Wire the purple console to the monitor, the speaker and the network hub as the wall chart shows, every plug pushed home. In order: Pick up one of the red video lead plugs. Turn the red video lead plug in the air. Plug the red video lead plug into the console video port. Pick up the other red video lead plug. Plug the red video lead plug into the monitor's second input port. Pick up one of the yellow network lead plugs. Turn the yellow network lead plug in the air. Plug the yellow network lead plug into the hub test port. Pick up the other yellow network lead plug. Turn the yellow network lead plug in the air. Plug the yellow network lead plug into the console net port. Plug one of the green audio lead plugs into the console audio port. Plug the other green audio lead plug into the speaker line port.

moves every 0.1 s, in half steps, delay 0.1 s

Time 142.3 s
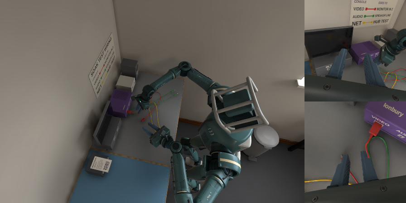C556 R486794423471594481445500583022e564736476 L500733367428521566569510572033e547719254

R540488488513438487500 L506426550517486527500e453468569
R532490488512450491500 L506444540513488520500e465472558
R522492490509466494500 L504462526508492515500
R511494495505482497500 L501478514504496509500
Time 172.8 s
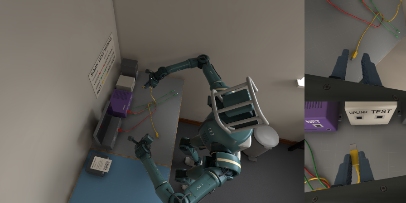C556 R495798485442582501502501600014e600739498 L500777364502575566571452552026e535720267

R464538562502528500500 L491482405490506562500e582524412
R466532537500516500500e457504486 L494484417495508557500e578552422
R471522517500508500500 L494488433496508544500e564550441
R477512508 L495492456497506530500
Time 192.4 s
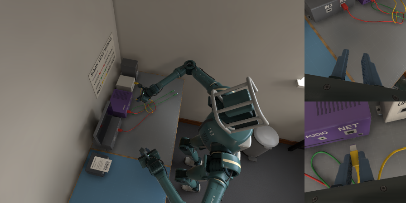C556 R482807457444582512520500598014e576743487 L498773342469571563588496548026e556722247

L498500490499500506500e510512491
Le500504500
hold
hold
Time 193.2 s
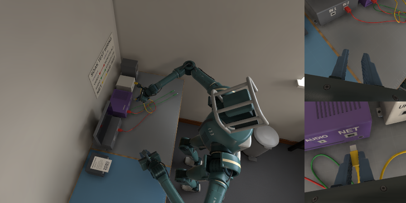C556 R479807457444582512521500598014e575744486 L498773340466569564588500547026e559726244

R475500506
R479500505
R484500504
R488500503
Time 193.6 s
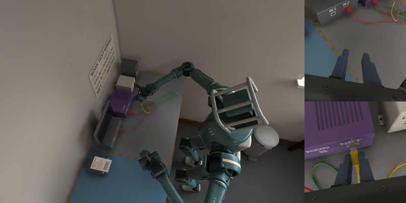C556 R475807458444582512521500598014e571744483 L498773340466569564588500547026e559726244

hold
hold
hold
R492502502
R484502504
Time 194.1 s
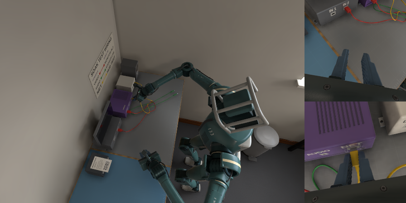C556 R474807458444582512521500598014e571744483 L498773340466569564588500547026e559726244

R479502505
R475502506
hold
hold
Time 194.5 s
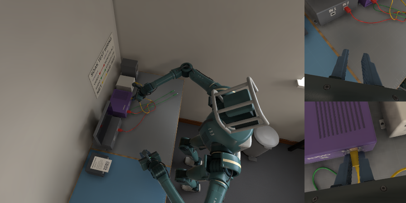C556 R472806459445583512521500598014e569744481 L498773340466569564588500547026e559726244

R488502503
R492502502
R496500501
R500500500
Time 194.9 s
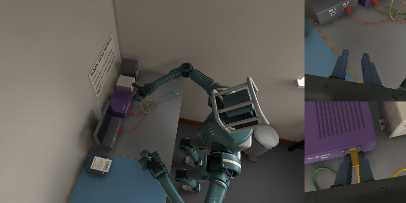C556 R472806459445583512521500598014e569744481 L498773340466569564588500547026e559726244

hold
hold
R500500500500500500513
hold
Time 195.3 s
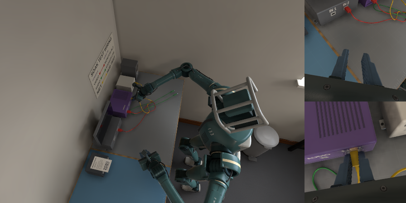C556 R472807459444582512521500598014e570745482 L498773340466569564588500547026e559726244

hold
hold
hold
R504496499
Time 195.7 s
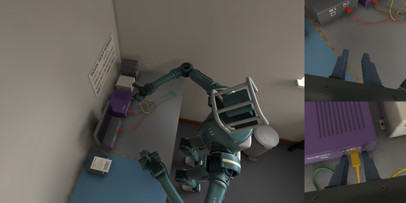C556 R472806459444582512521500598027e570744482 L498773340466569564588500547026e559726244

R510488500
R523476501500504500500
R534470504500512500495
R547466515500526500500
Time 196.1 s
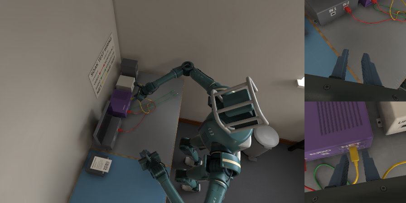C556 R476803459444582513523500597027e572743483 L498773340466569564588500547026e559726244

R558466529500540500500
R570474543500556498500e527482520
R577482553500568498500e524484515
R582492560500574498500e522490513
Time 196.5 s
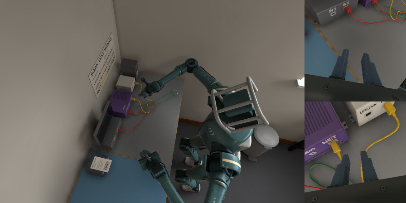C556 R489797466452582530554500584022e578740488 L498773340466569564588500547026e559726244

R587498561497576497500
R586502559497576497500
R589502561500576498500
R588502559500576498500
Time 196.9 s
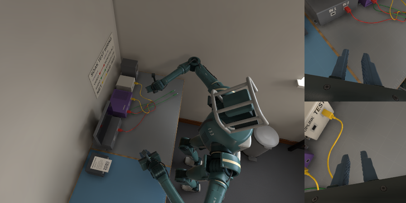C556 R507796478475583549590501543022e583739491 L498773340466569564588500547026e559726244

R590502558498578499500
R590502556498578499500
R590502556498576499500e532500515
R587500555498576499500e534498514
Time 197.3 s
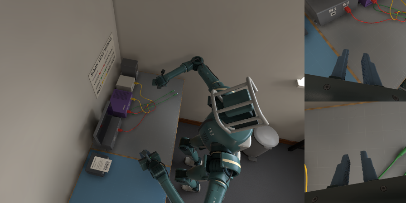C556 R526796491505584554599501488022e589740494 L498773340466569564588500547026e559726244

R585498554498574499500e539500515
R577498547498568500500e540502513
R567498539500558500500
R550498529500542498500
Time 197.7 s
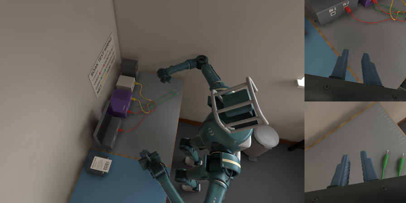C556 R544796501531585542580501440022e598740497 L498773340466569564588500547026e559726244

R529500520500526498500
R513500509500512500500
hold
R500500498
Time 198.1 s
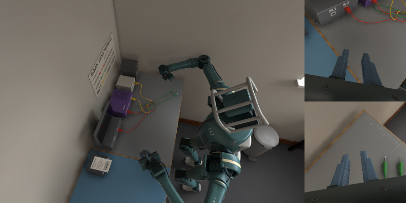C556 R549796505538585536569500427022e602740498 L498773340466569564588500547026e559726244

hold
hold
hold
B499502500
B498507500
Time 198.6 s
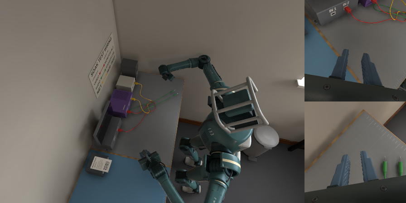C556 R549796505538585536569500428022e602740498 L498773340466569564588500547026e559726244

B497514500
B497521500
B496526500
B495530500
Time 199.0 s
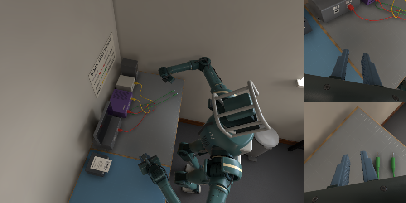C556 R549796498538585536569500428022e602740493 L497773333466569563588500547026e559726238

B494533500
B494534500
B494532500
B495529500
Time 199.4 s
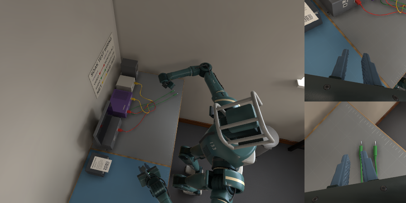C556 R548796483538585536569500428022e601740479 L497773318466569564588500547026e558726224

B496525500
B497519500
B498512501
hold
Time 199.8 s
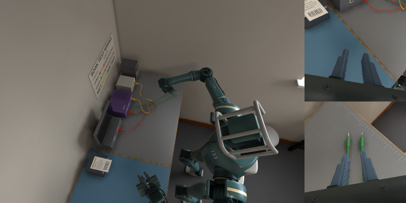C556 R548796473538585536569500428022e601740468 L496773308466569564588500547026e558726213

hold
hold
R509512504502506500500 B500501500
R518526508501512498500
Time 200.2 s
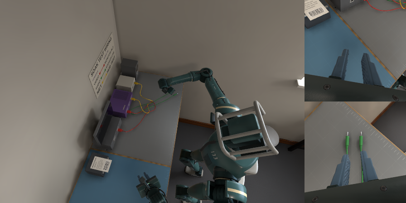C556 R548796473538585536569500428022e601740466 L496773308466569563588500548026e558726212

R530548515503520495500
R540564519505524495500
R542566521505522495500
R535554516503516495500
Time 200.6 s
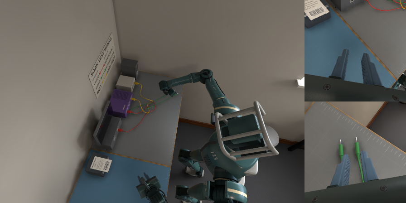C556 R555807476546583532557500418022e602743466 L496773308466569563588500548026e558726211

R521536509501510498500
R510522506500504500500
R503510503
hold
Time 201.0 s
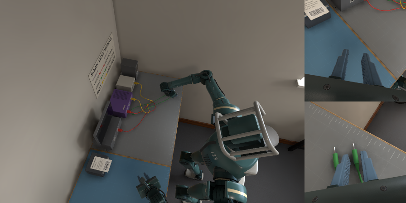C556 R559814478549582530552500415022e603746466 L496773308466569564588500548026e558726211

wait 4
R498498500
hold
hold
hold
R502502500
hold
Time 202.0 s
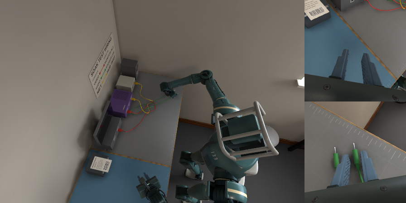C556 R559814478549582530552500415022e603746466 L496773308466569564588500548026e558726211

R502504500500502500500
R502504500500502500478
hold
hold
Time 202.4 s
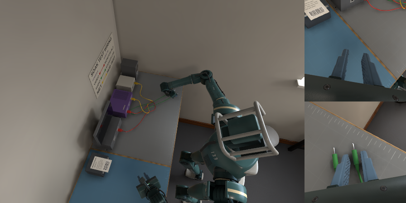C556 R559815478549582530551500414021e603746466 L496773308466569564588500548026e558726211

hold
hold
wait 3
R502490500
R502478500
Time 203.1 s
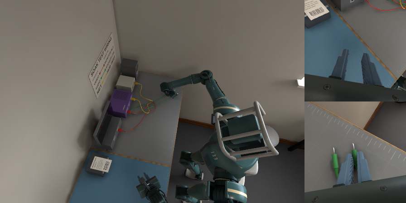C556 R559815478549582530551500414009e603746466 L496773308466569564588500548026e558726211

R499462496500496500500
R494448493500488500500
R478440487500474500500
R460440481500460500500
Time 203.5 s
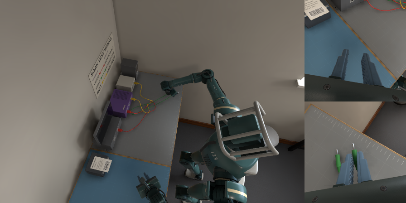C556 R559807477548582532555500416009e605744467 L496773308466569564588500548026e558726211

R440450473500444498500
R427466468500434500500e466484494
R419484464500428500500
R417494463500426500500
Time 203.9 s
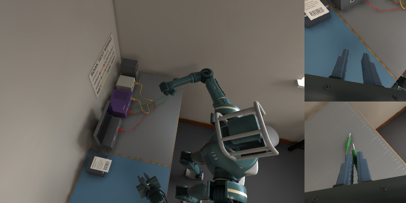C556 R547797472532582547582500443009e601741466 L496773308466569563588500548026e558726211

R416500461500424500500
R416500461499426502500
R416500461499426502500
R416500461500424500500
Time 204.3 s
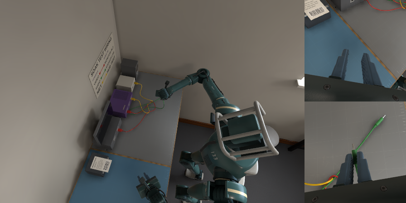C556 R529796464503582557600500496009e595740464 L496773308466569563588500548026e558726211

R416502461500424500500e487494497
R418502458500426500500e489494497
R418500458498426500500e493498496
R418500458499424502500e493498496
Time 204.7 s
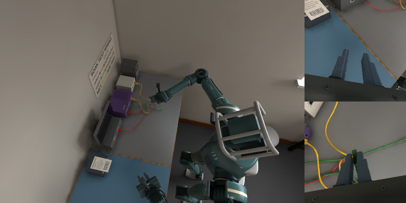C556 R511796455472582550587499550009e591739463 L496773308466569564588500548026e558726211

R418506458499426502500
R422516459500428500500
R426528465500436500500
R432534473499448502500
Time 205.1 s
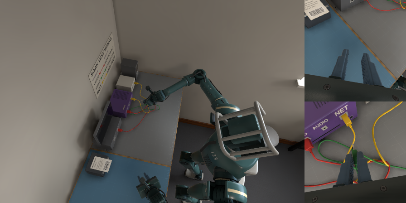C556 R493797446450582528547499588009e588740462 L496773308466569563588500548026e558726211

R443534485498464500500
R455530494498480500500
R469520501
R483512504
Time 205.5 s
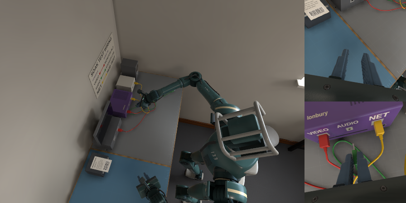C556 R481804442444582512520500598009e581743459 L496773308466569563588500548026e558726211

R492506502
hold
hold
R500500502
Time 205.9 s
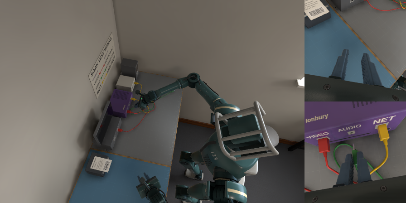C556 R478806442444582511520500598009e579744457 L496773308466569564588500548026e558726211

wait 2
R494500501
R488498503
R481498505
R477498506
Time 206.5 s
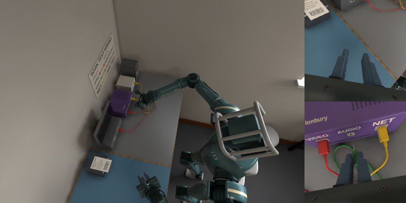C556 R477806442444582511520500598009e578744457 L496773308466569564588500548026e558726211

R478500503
R482500502e483496490
R486500503e486494491
R490498502
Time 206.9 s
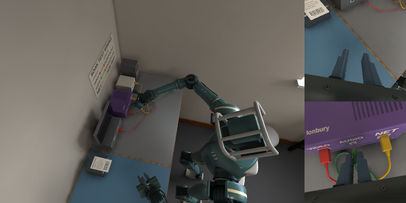C556 R473806443444582511520500598009e575744455 L496773308466569563588500548026e558726211

hold
hold
hold
R488500503
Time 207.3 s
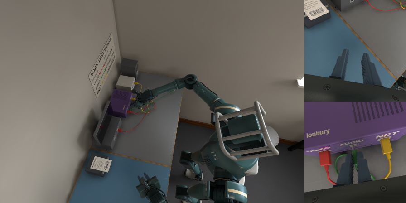C556 R472806443444582511520500598009e574744454 L496773308466569564588500548026e558726211

R481500505
R477500506
R477498506
R477498506
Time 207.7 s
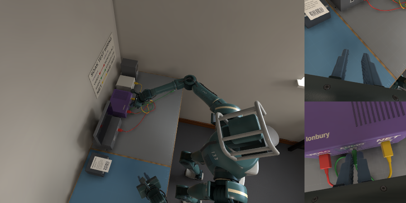C556 R470806444445583511520500598009e572744453 L497773308466569564588500548026e558726211

R486498503
R490496502
R494496501
R500496500
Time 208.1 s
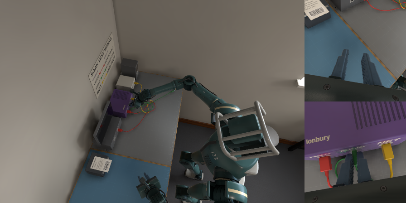C556 R469806444445583511520500598009e571744452 L497773308466569564588500548026e558726211

R502496500
R504498499
hold
hold
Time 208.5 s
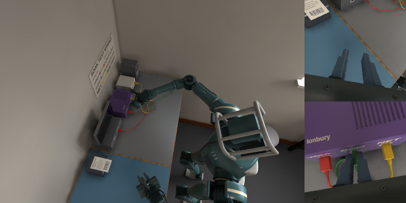C556 R469806444444582511520500598009e572744453 L496773308466569563588500548026e558726211

R496498501
R490498502
R488498503
R490498502
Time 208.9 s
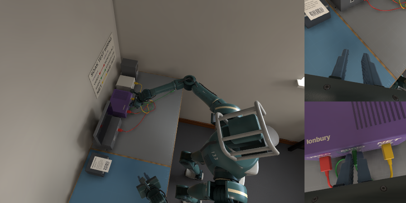C556 R469806444445583511520500598009e572744452 L497773308466569564588500548026e558726211

R494498501
R498498500
R500498500
hold
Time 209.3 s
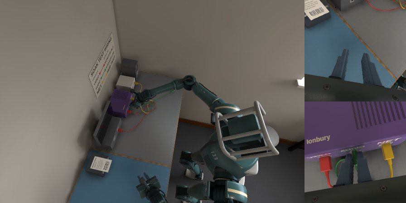C556 R469806444444582511520500598009e572744452 L496773308466569564588500548026e558726211

R498498500
hold
R498498500500500502513
hold
hold
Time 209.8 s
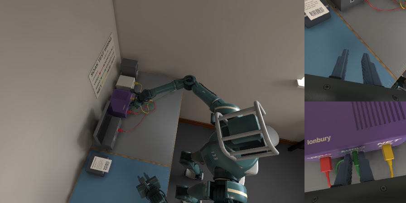C556 R469805444444582511520500598019e572744452 L496773308466569564588500548026e558726211

hold
hold
R506496499
R510490498
R518480500500502500500
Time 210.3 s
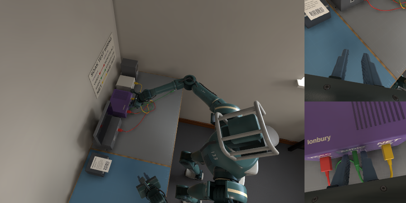C556 R469805444443582512520500598022e572744453 L496773308466569564588500548026e558726211

R530472503500508498500
R542468511500522498500
R552468518500536500500
R560478529500550498500
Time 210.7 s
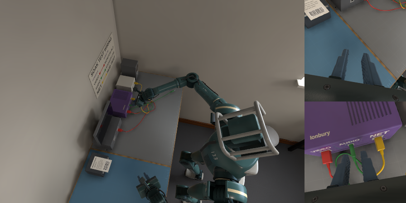C556 R475800445445582516528500596022e577741456 L496773308466569564588500548026e558726211

R567484537500562498500
R570492543500570498500e516488506
R572496544500572498500e512488505
R574500544500572498500
